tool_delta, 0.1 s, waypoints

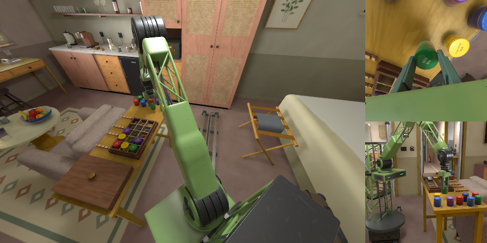R -276 667 902, 0 100 1, 86 0 52, 49. Base. Camera 754, 0 70 72, 100 0 0

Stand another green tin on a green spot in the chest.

R447444484501499500491 B500500500
